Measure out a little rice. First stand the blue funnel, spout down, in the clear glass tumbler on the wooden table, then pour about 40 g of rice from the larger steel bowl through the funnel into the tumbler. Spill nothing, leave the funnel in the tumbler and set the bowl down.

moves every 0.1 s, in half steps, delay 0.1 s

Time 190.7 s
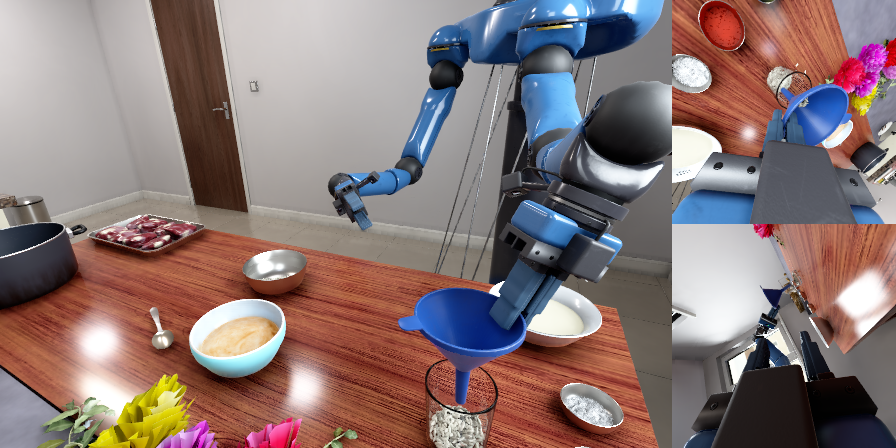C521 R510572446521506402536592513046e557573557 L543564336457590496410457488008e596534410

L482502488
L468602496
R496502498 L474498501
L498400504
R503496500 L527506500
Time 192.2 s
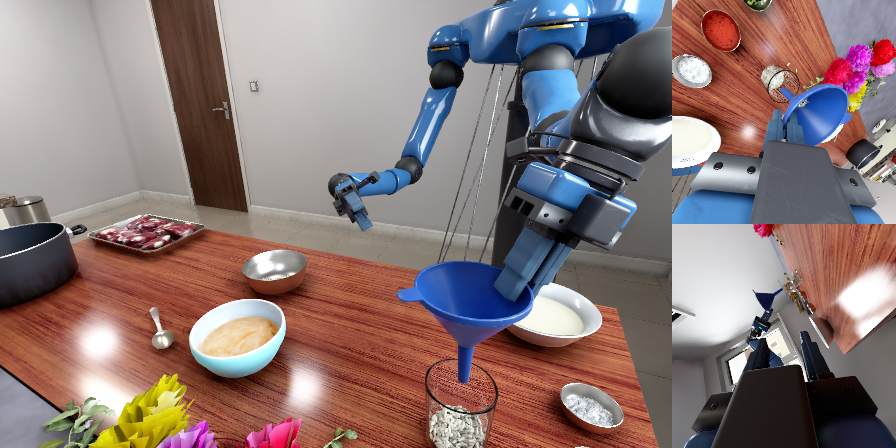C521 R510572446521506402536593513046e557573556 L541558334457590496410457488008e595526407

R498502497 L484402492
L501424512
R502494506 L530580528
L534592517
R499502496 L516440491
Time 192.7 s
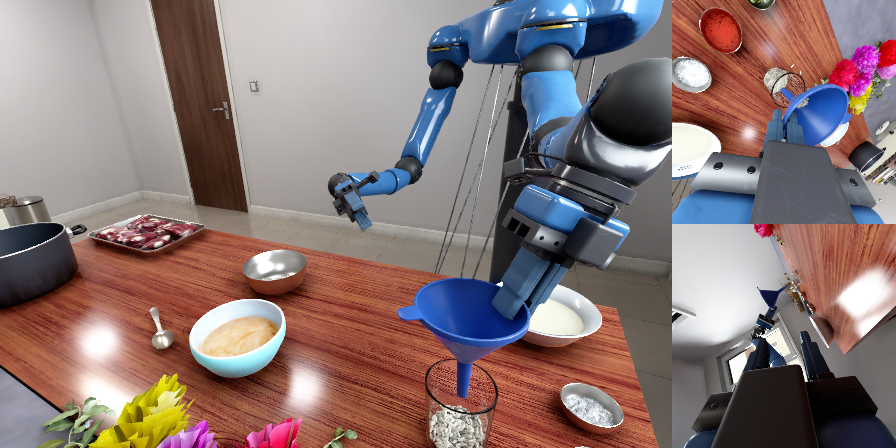C521 R510572447521506402536593513046e557573556 L543564335458590496410457488008e595530408

L492416489
R501498504 L470560509
L468588517
R499502498 L486444512
L510418498
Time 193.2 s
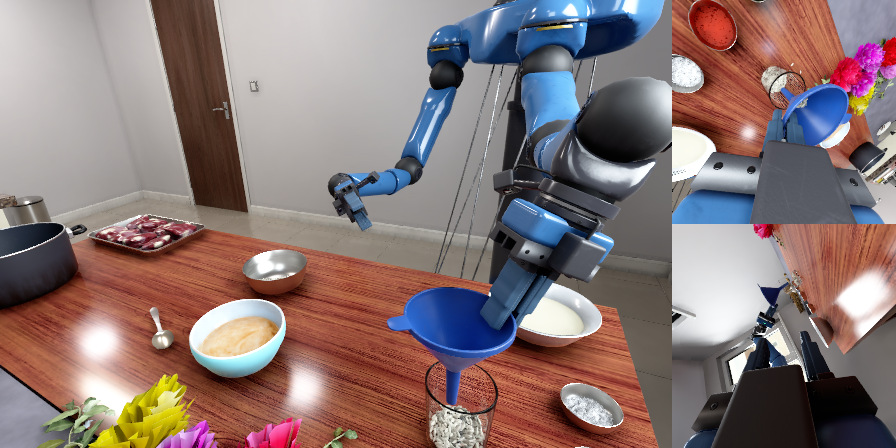C521 R509572446521506402536592513046e557573557 L539561335457590496410457488008e594530409

R504496502 L527562483
L520588476
R498502497 L498444480
R498500497 L490408500
L497532531
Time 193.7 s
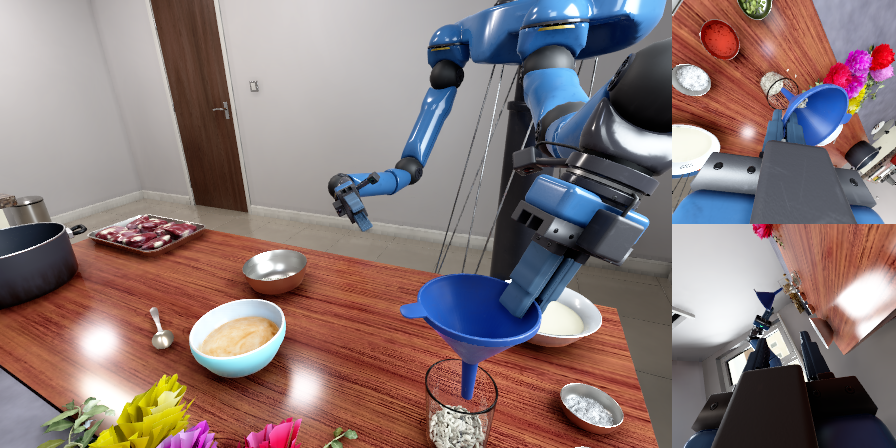C521 R509572445521506402536592514046e557573556 L541552330457590495411457488008e595522406

L507622541
R500500497 L511516519
L511390495
R501498502 L496466483
L476606483
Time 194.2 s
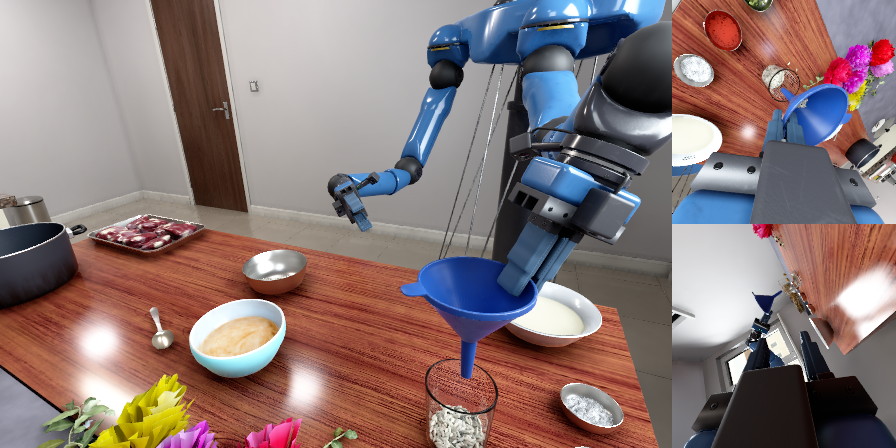C521 R510572445521506402536592513046e557573556 L543551334457590495411457488008e595528407

R498500501 L473540490
R499502496 L488398501
L517462507
R503496505 L540606508
L528546495
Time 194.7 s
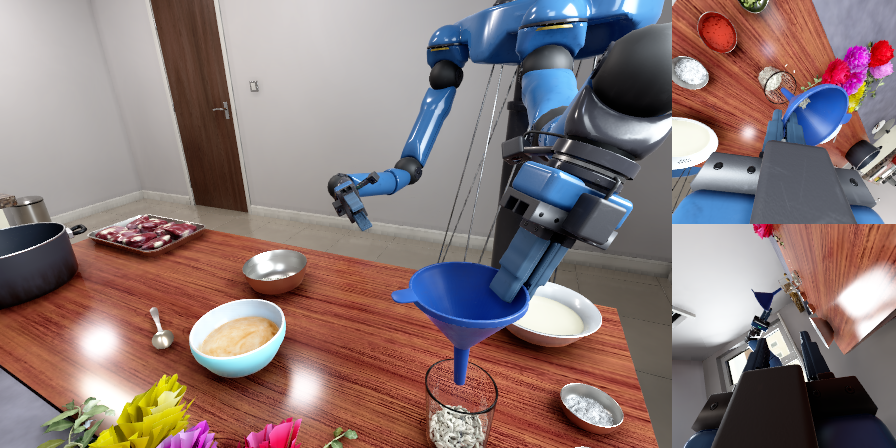C521 R510572447521506402536593513046e557573556 L543563334457590495410457488008e596530408

R499502496 L503400483
L483458504
R501496504 L473602534
L482544527
R499502498 L503396505
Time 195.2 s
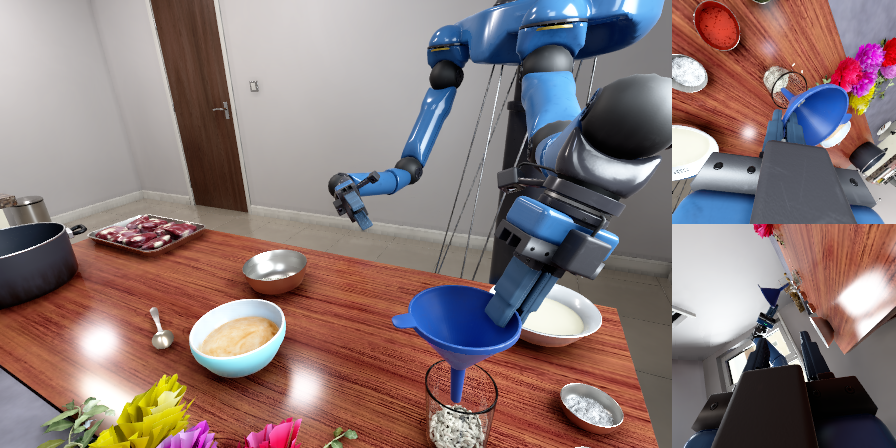C521 R510572446521506402536592513046e557573556 L540565337458591496410458488008e595531409

L512446486
R502496503 L510598473
L498574472
R498502497 L487418485
L496410508
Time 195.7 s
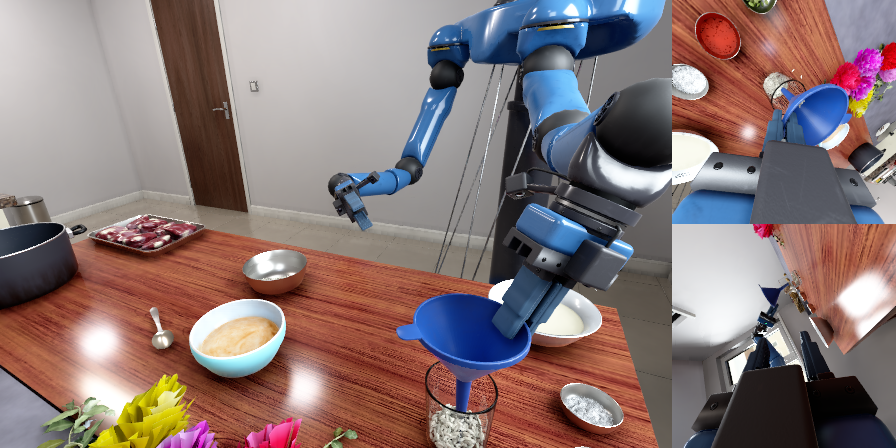C521 R509572445521506402536592514046e557573556 L540555330457590496411457488008e594521406

L516548530
L525620532
R500502497 L519500506
L508388487
R501498502 L494468492
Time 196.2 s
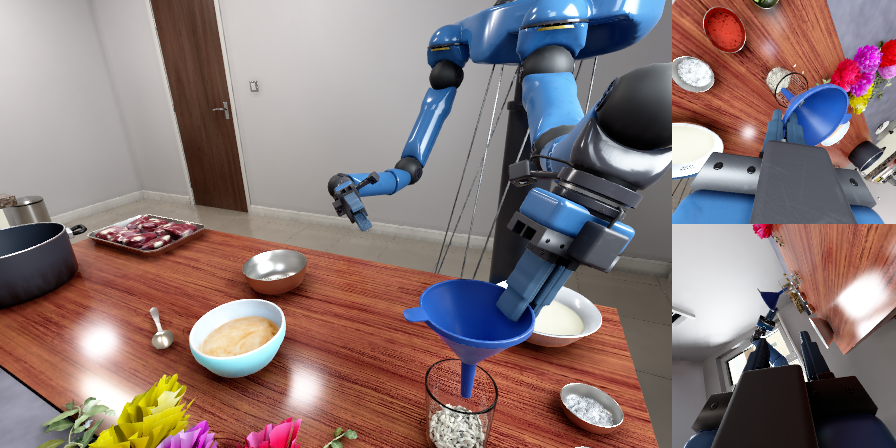C521 R509572445521506402536592514046e557573556 L544552333457590495411457488008e596527407

L485594503
R498500501 L486596500
L495536496
R502498499
L502498503
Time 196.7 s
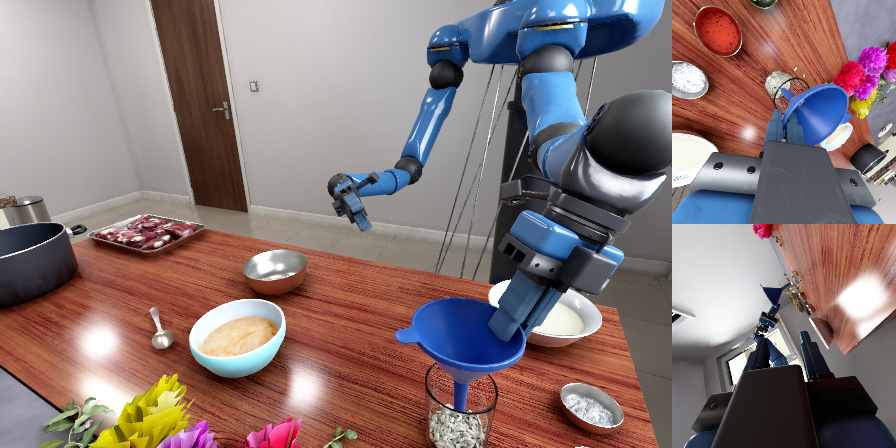C521 R509572445521506402536592513046e557573556 L541566333457590496410457488008e595531409

R502498503
R500500500
hold
hold
L507418507502500499500
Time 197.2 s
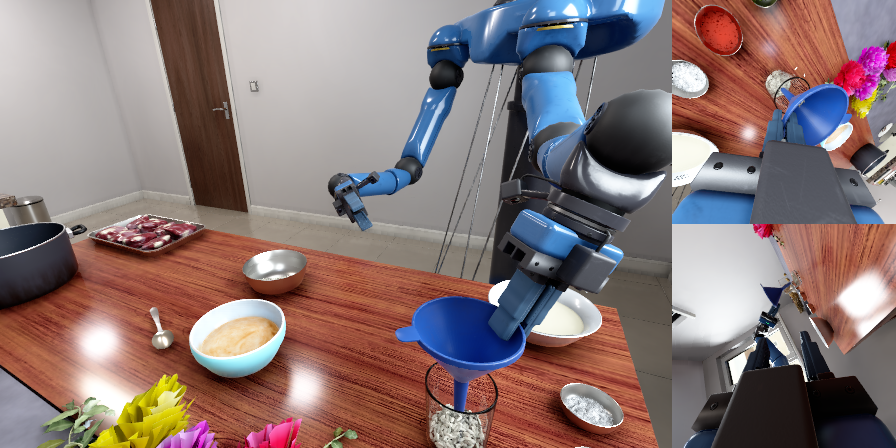C521 R510572446521506402536592513046e557573556 L541566334457590496410457488008e595531409

L512362511
L502460499
L485604482
L478594479
L483440493
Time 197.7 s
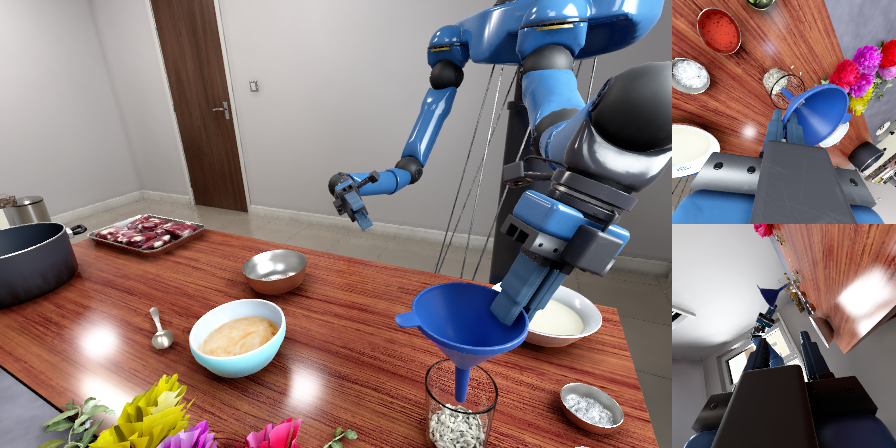C521 R510572446521506402536592513046e557573556 L540565332458591497410458487008e594525407

L500398507
R503494508 L530536518
L540594511
R499502496 L519464489503500500500
L494410487
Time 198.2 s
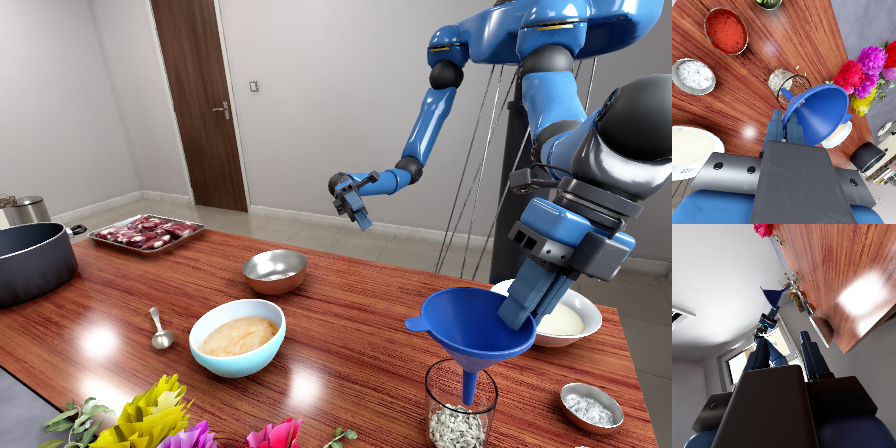C521 R510572446521506402536592513046e557573557 L544557332457590497410457487008e596526407

R500498503 L474542516
L470594531
R500502500 L488460518
L509404499
R503496500 L518526480
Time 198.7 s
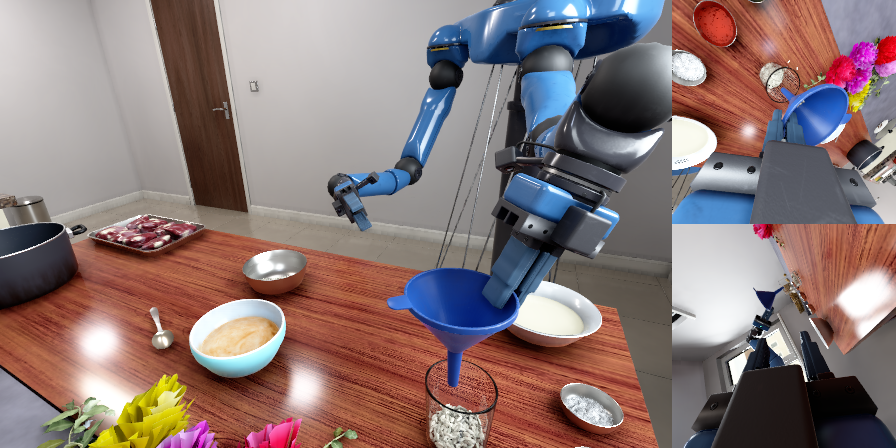C521 R509572446521506402536592513046e557573556 L540551335458591496410458488008e594525407

L513614469
R499502498 L497500475
L488386494
R500498503 L499460520
R502496506 L515600538
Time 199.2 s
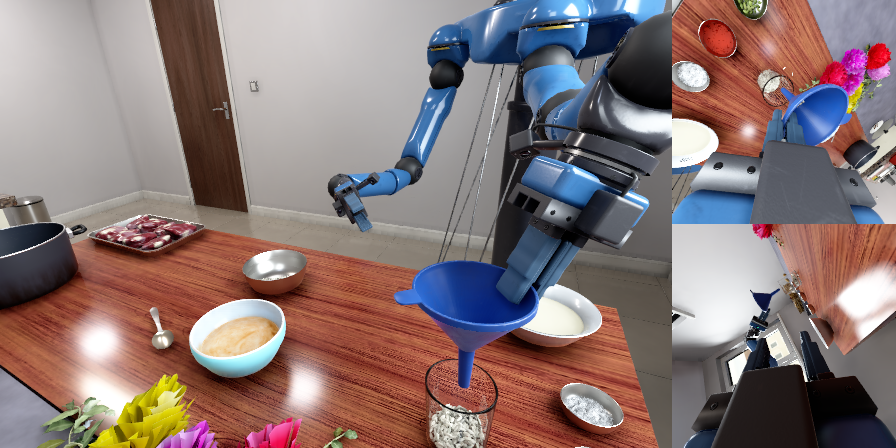C521 R509572446521506402536592513046e557573556 L541552332458591496410458488008e594521405

L520594528
L517442500
R500500500 L502402486
L476538490
R500498503 L464592498
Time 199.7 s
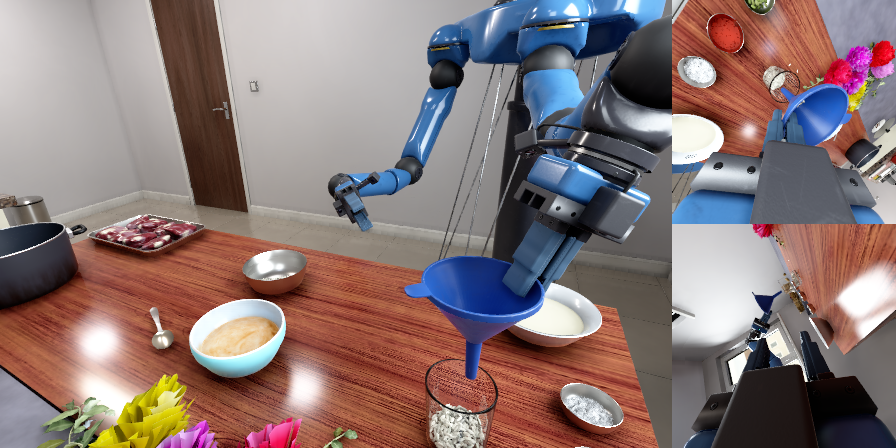C521 R510572446521506402536592513046e557573556 L543553333458591496410458487008e595525406

L478460503
R500500497 L504410502
L533542499
L538592491
R499500498 L513460481
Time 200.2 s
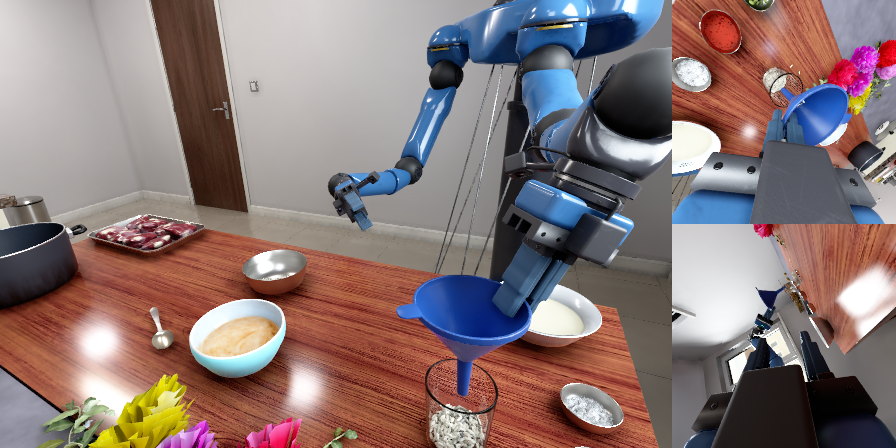C521 R510572446521506402536592513046e557573557 L543563333458591497410458487008e596528407

L490404492
R500498503 L484524526
L485616542
R499502498 L499504523
L510386498
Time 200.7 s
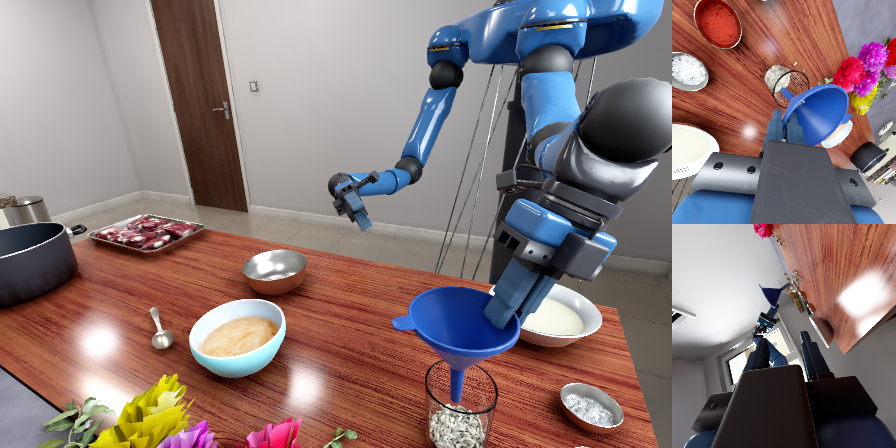C521 R509572447521506402536592513046e557573557 L540565337458591497410458487008e595531409

R503496500 L508460484
L497598475
L487588475
R499502496 L484438487
L495394506
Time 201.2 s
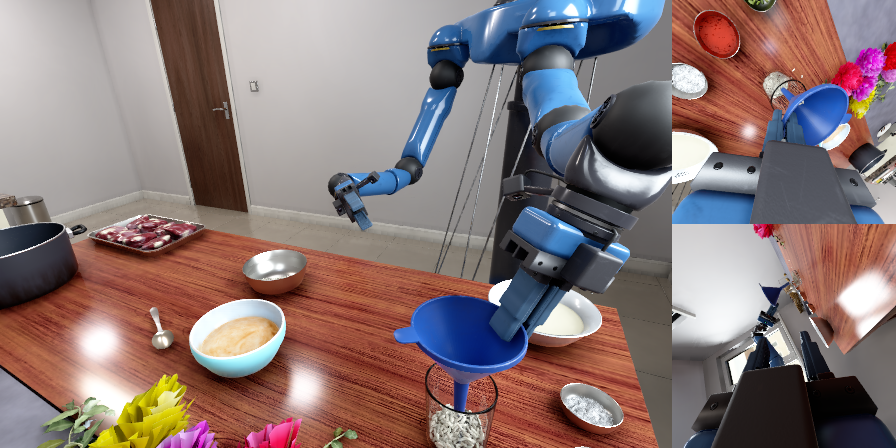C521 R509572446521506402536592514046e557573556 L539557331458591497410458487008e594520406

R502496503 L522518524
R501498504 L534620525
L524518503
L505392487
R501498502 L480470497
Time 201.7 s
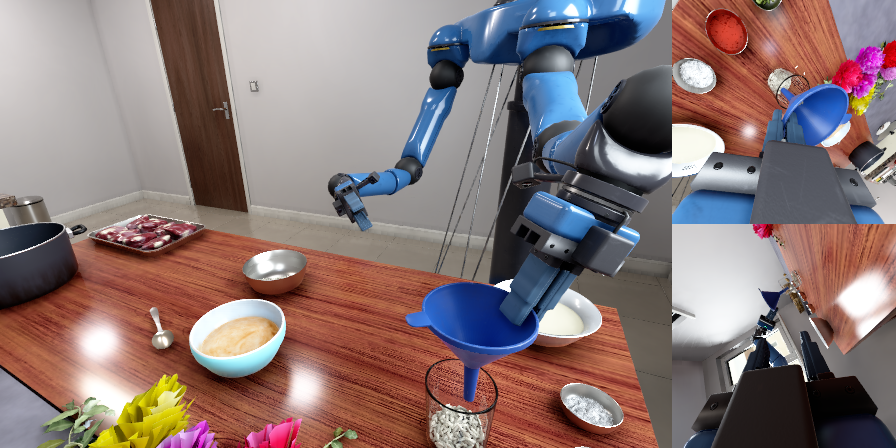C521 R509572445521506402536592514046e557573557 L544557333458590496410457487008e596530408

L464602515
L474530516
R498502497 L497400507
L520474491
R504496502 L530604477
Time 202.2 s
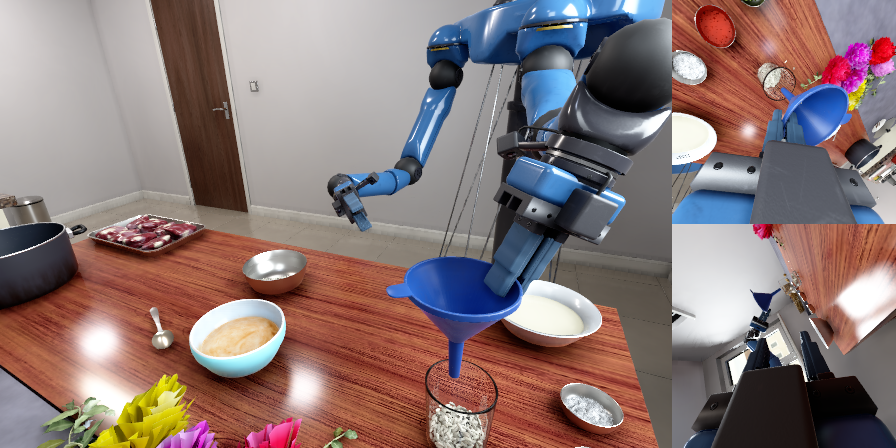C521 R509572446521506402536592513046e557573556 L541554334458591496410458488008e594525407

L512528475
L490396485
L491458509
L501592526
L502606516
